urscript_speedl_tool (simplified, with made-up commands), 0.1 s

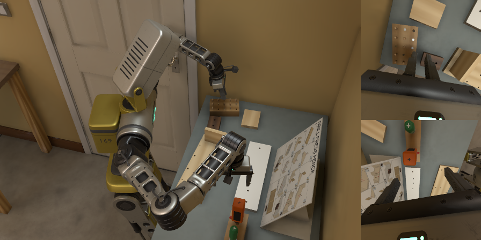R 115 1129 765, 0 100 0, -100 0 4, 104. L 142 1282 1371, 25 97 -3, -16 1 -99, 19. Base. Camera 1445, -4 73 69, 100 5 0

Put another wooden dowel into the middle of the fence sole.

right: speedl(in_tool([0.000, 0.000, 0.000, 0.00, 0.00, 0.00]), a=5)
right: rq_move(15)
left: speedl(in_tool([-0.041, -0.154, 0.142, 0.02, 0.31, -0.35]), a=5)
left: rq_move(211)
set_base([0.000, 0.000, 0.00])
